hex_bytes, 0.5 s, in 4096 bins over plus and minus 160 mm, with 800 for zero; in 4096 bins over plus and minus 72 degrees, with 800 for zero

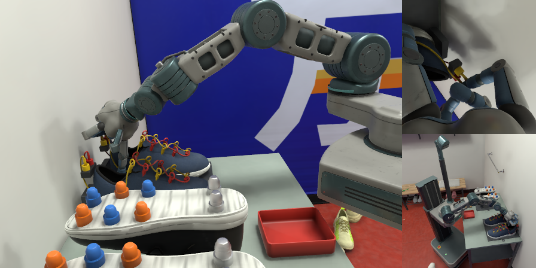R -308 283 822, -72 50 48, -38 -87 33, 84, tips 0 -126 136, 6 0 129, 0 -23 98, -8 0 132. Base. Camera 433, -2 34 94, 100 7 0

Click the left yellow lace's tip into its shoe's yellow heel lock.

7FE7FD7E67A77E480A799800800800800800800800800800800800800800800800
